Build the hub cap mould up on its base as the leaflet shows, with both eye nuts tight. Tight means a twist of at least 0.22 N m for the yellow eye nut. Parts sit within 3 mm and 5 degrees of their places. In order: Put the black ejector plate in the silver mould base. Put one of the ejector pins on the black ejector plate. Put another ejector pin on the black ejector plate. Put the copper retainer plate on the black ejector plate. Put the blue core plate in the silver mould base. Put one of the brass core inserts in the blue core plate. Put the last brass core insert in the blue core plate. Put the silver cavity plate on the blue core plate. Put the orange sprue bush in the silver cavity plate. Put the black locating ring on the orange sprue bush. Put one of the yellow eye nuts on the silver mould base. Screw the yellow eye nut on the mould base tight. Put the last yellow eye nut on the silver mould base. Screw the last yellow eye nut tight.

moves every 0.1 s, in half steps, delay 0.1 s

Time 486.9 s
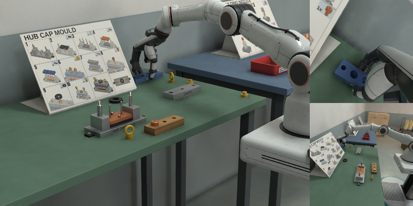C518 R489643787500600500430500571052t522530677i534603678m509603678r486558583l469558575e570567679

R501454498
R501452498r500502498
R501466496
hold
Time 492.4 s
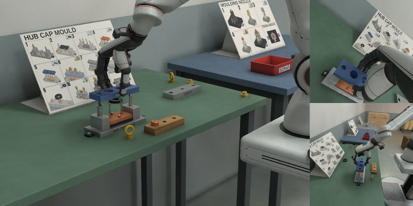C518 R467616645499600500428499570052t522530677i534603678m509603678r485561579l469559573e588507610

hold
R503490500502500501500
hold
R504492498
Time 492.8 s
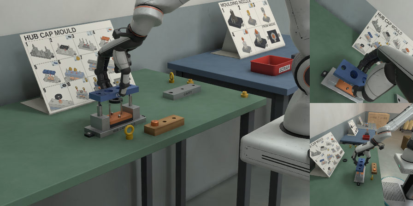C518 R467616645499600501428498570052t522530677i534603678m509603678r485561579l469559573e588507610

R506492499502498501500
R506494499
R503498500
R503502500
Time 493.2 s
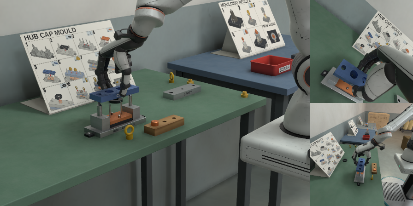C518 R467616645498600502428497569052t522530677i534603678m509603678r485561579l469559573e588507610

R503502500
R504500501
R504500501
R503502500
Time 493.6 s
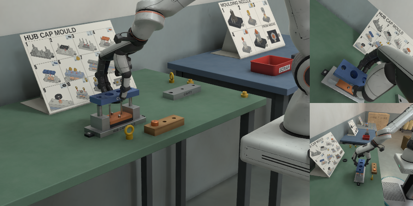C518 R468619645498600502428497569052t522530677i534603678m509603678r485561579l469559573e587508610

R503502500
R503502500t503527494i498486496
R503500502
R503500502
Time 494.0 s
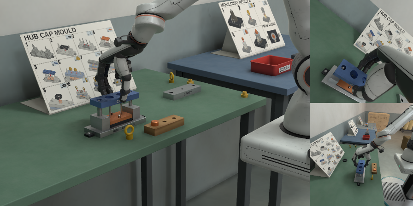C518 R467621645498600502428498569052t522530677i534603678m509603678r485561579l469559573e586508610

R503502500
R503502500
R503502500
R503500500
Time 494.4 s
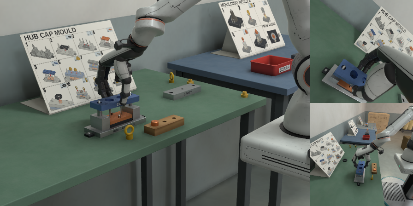C518 R467624645498600502428498569052t522529677i534603678m509603678r485561579l469559573e585508611

R503500500
R504502501
R504502501
R504502501
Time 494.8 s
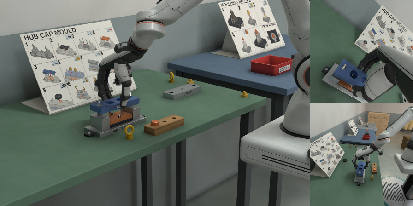C518 R467626645498600502428498569052t523529677i534603678m509603678r485561579l469559573e584509611

R504504501
R504508501t501527493
R503492500
hold
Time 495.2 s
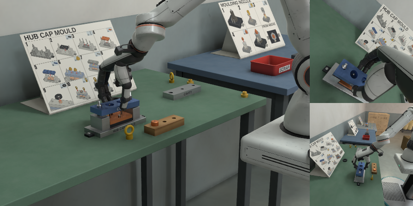C518 R468628645498600501428498569052t522529677i534603677m509603678r485561579l469559573e583509611

hold
Rt501522495i499491499m500489497
Rt500508499i500495500m500494499
Rt500505500i500495500m500494500
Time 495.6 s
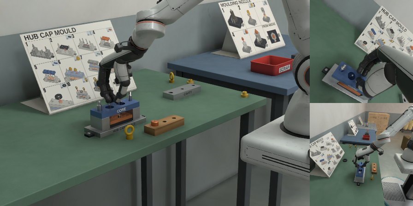C518 R467625645498600502428497569010t523557670i532588675m509588674r485561579l469559573e584509611

R504504501t498479506i502509503m500509504r501497510l501497508
R504496501
R504480501t498480505
R503460500i500503501m500503501l500500502
